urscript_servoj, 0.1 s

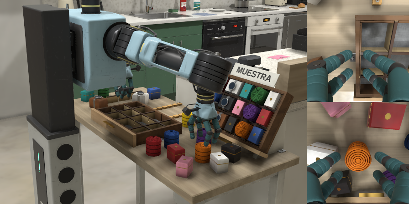R joints 64 79 -89 132 -111 75 146, 331 -273 87, 0 0 -100, 0 100 0, 55, tips 19 -36 131, 19 35 131, -19 35 131, -19 -35 131. L joints 90 81 -114 130 -106 72 -38, 336 294 94, -1 -1 -100, 0 -100 1, 16, tips 19 16 131, 19 -17 131, -19 -17 131, -19 17 131. Torso joints 703. Base. Camera -554 -1282 662, 53 79 -32, 83 -55 1
servoj([1.1188, 1.3735, -1.5613, 2.2982, -1.9328, 1.3106, 2.5428]) # right
rq_move(130) # right
set_thumb([0.019, -0.036, 0.131]) # right
set_index([0.019, 0.035, 0.131]) # right
set_middle([-0.019, 0.035, 0.131]) # right
set_ring([-0.019, -0.035, 0.131]) # right
servoj([1.5674, 1.4157, -1.9937, 2.2710, -1.8466, 1.2489, -0.6710]) # left
rq_move(217) # left
set_thumb([0.019, 0.016, 0.131]) # left
set_index([0.019, -0.017, 0.131]) # left
set_middle([-0.019, -0.017, 0.131]) # left
set_ring([-0.019, 0.017, 0.131]) # left
set_torso([0.703])
set_base([0.000, 0.000, 0.0000])

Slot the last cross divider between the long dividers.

servoj([1.1191, 1.3724, -1.5613, 2.2978, -1.9332, 1.3117, 2.5434]) # right
rq_move(129) # right
set_index([0.019, 0.036, 0.131]) # right
set_middle([-0.019, 0.036, 0.131]) # right
set_ring([-0.019, -0.036, 0.131]) # right
servoj([1.5763, 1.5050, -1.9577, 2.0921, -1.7701, 1.2458, -0.9488]) # left
